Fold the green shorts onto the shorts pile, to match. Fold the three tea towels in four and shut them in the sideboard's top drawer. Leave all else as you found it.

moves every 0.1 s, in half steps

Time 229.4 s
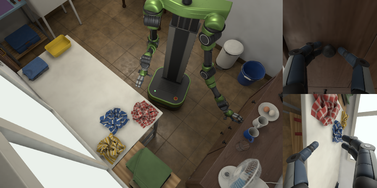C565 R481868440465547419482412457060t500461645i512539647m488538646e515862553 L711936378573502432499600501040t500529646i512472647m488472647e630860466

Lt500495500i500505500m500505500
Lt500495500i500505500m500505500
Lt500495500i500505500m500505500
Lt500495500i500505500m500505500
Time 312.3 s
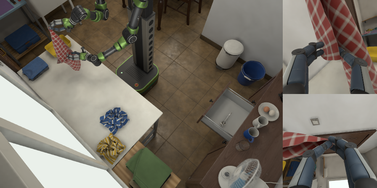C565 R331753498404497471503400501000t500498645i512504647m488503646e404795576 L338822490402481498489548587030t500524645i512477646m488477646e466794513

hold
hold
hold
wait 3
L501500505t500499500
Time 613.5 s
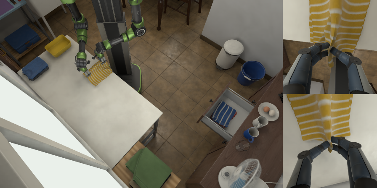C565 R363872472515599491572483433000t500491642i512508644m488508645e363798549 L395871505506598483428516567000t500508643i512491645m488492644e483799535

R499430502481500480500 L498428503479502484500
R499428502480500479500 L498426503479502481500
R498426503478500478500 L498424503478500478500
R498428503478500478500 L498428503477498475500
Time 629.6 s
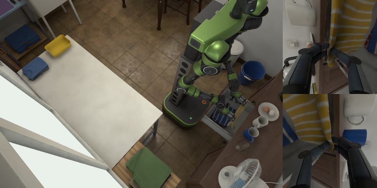C565 R680903372572541443531409473000t500493642i512509645m488509645e568836422 L710903406563541433469591527000t500507642i512491645m488492644e665837519

R522540482487500486500 L520540481487502486500
R519538483489500487500 L518536485490500490500
R514530487492498491500 L514530487492500491500
R509522492494500494500 L509522492492500493500
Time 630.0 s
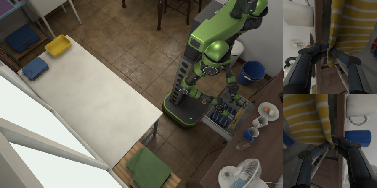C565 R684909369574532441524405479000t500493642i512509645m488509645e572837421 L714909403565532431476595521000t500507642i512491645m488492644e666838515

R505512496496500495500 L505514496496500495500m500516493
hold
hold
hold
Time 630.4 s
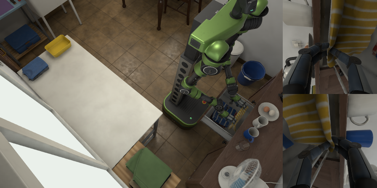C565 R685910368575529441522404481000t500493642i512509645m488509645e574837421 L714911402566529430478596519000t500507642i512491645m488492644e666839513

hold
hold
hold
hold
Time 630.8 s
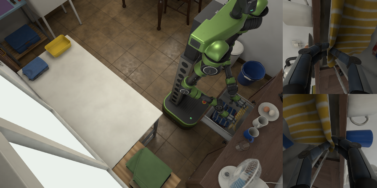C565 R685910368575529441522404481000t500493642i512509645m488509645e574837421 L714911402566529430478596519000t500507642i512491645m488492644e666839513

hold
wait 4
R496500502502500504500 L497500505502500504500
R494502506504500505500 L493502508504500505500
R490504510508500509500 L489504512508500509500
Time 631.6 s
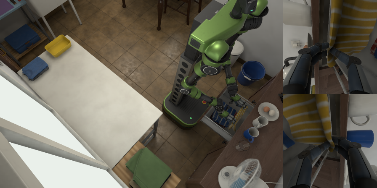C565 R684911369574531441523405479000t500493642i512509645m488509645e573837421 L714911403565531431476595521000t500507642i512491645m488492644e666839514

R485506514511500513500 L485504514512500511500
R480506519513500517500 L481504517514500515500
R476508521515500518500 L479506520515502518500
R475508523515500518500 L476508521515502518500
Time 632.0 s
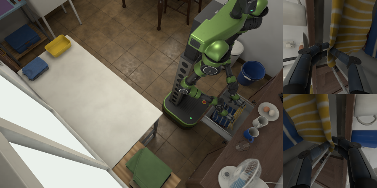C565 R681912372571543444532410472000t500493642i512509645m488509645e572837421 L711912406562542434468590528000t500507642i512491645m488492644e666838515

R475508523515500518500 L475508523517500519500
R475508523517498519500m500484492 L475508523517500519500
R476508521517500519500 L475508523517500519500
R476510521517500519500 L476510521517500519500
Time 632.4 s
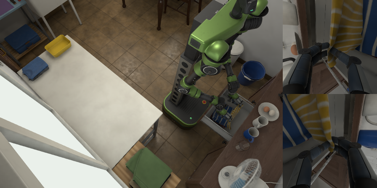C565 R677914376566555449542417464000t500493642i512509645m488509645e571837422 L707914410556555438459583537000t500507642i512491645m488492644e665838516

R477512519517500519500 L476512521517500519500
R477514519517500519500 L477514519517500519500
R477516519517500519500 L477516519517500519500
R477518519517500519500 L480518519517500519500
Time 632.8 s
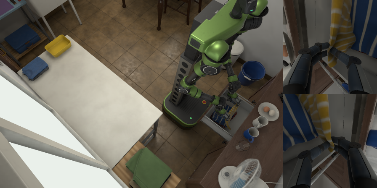C565 R673917379559567454550425456000t500493642i512509645m488509645e572837422 L703917413550567444450574545000t500507642i512491645m488492644e665838516

R480518519517500519500 L480520519517500519500
R480520519517500519500 L480520519517500519500
R481522517517500519500 L480522519517500519500
R481524517517500519500 L481524517517500519500
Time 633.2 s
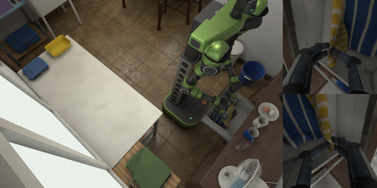C565 R669921382551577461558436449000t500493642i512509645m488509645e574837421 L699921416542577451442564551000t500507643i512491645m488492644e665839514

R481526517517500519500 L482524515517500519500
R482526515517500519500 L484526516517500519500
R485528514517500519500 L484528516517500519500
R485532514517500519500 L485532514517500519500
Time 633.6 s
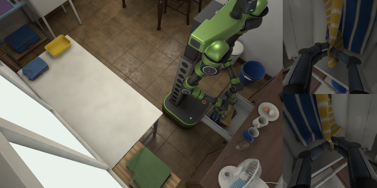C565 R666926385542585469564448444000t500492642i512509645m488508645e578838421 L696926419533585459436552557000t500507643i512491645m488492644e666839510

R485534514517500519500 L485534514517500519500
R486536513518500517500 L486536513515500518500
R487538511516500516500 L487536511515500518500
R488538509516500516500 L489538512516500516500
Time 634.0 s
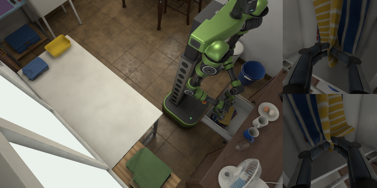C565 R664932387534592478569460439000t500492642i512508644m488508645e583839419 L694932421524591467431540561000t500507643i512491645m488492644e667840504

R490538510513500517500 L490538510514500515500
R492538507513500514500 L492538509513500514500
R493534505511500513500 L494536506509500512500
R495528504 L495528504508500509500
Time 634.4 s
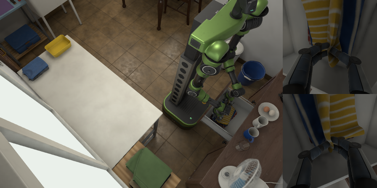C565 R662939388526595484572470437000t500492642i512508644m488508645e590840417 L692939422516595473429530563000t500507643i512491645m488492644e669840498

R498520503506500506500 L496522502
R496512502
hold
L499500502
R499500502
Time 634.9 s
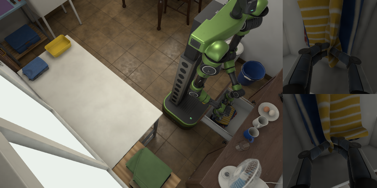C565 R662941388524596486572473436000t500492642i512508644m488508645e592840415 L692941422515596475428528564000t500507643i512491645m488492644e670840495

hold
hold
hold
R500492500497500498500 L500492500498500499500
R501484498495500497500 L502484501498500496500
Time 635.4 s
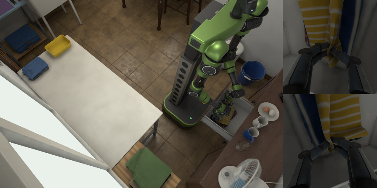C565 R662940388524596485572472436000t500492642i512508644m488508645e592840415 L692940422515596475428528564000t500507643i512491645m488492644e670840496

R504472498492500493500 L503472499493500492500
R506462497490500490500 L505464496491500488500
R507454495487500486500 L508454493487500486500
R509450492484500484500 L509450492486500485500
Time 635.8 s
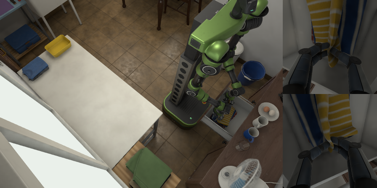C565 R664934387530593480570464438000t500492642i512508644m488508645e588840417 L694934421521593470430536562000t500507643i512491645m488492644e668840500

R511448488483500481500 L513448489483500481500
R515448486480500479500 L514448487481500480500
R517450487481500477500 L517450487481500477500
R518452485481500477500 L518450485481500477500
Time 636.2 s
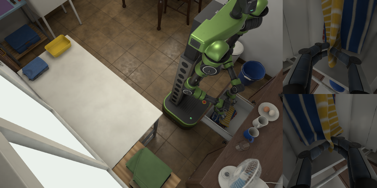C565 R666926385541586470565450443000t500492642i512508644m488508645e580839420 L696926419531586461435550558000t500507643i512491645m488492644e666840507

R519452483481500477500 L519452483479500476500
R520452481479500476500 L520452481479500476500
R521454480479500476500 L521454480479500476500
R523456481479500476500 L524456479479500476500
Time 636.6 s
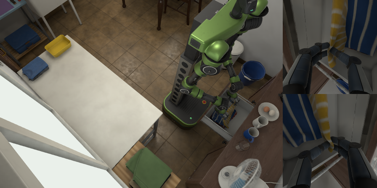C565 R670918381552576461557435450000t500493642i512509645m488509645e575838421 L700918415542576451443564551000t500507643i512491645m488492644e665839513

R524458479479500476500 L524460479479500476500
R525462477477500475500 L526462478477500475500
R527466476477500475500 L527464476477500475500
R527470476477500475500 L527468476477500475500
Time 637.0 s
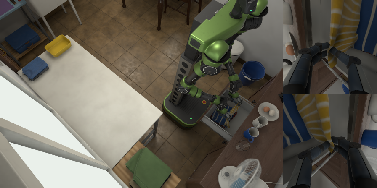C565 R675911377561563452547422458000t500493642i512509645m488509645e571837422 L705911411552563442453578542000t500507642i512491645m488492645e665838516

R527474476477500475500 L528474475477500475500
R527480474477500475500 L528480475477500475500
R528484475478500474500 L528486475477500475500
R528490475478500474500 L527490476477500475500
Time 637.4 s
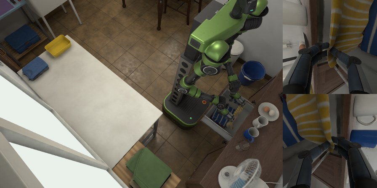C565 R680908373569547445535412469000t500493642i512509645m488509645e570836422 L710907407560547435465588531000t500507642i512491645m488492645e665838517

R527494476479500476500 L525494477479500476500
R524500479481500480500 L524500479482500478500
R519504483484500484500 L520504481485500482500
R514506487489500487500 L514506487489500487500
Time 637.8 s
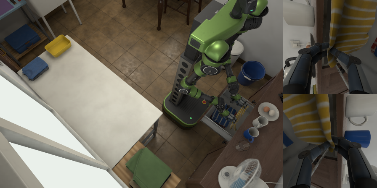C565 R684907369574533441525406479000t500493642i512509645m488509645e572837421 L714907403565533431476594522000t500507642i512491645m488492645e666838515

R508504493493500492500 L508504493
L504502498
R501500498 L500500500498500499500
hold
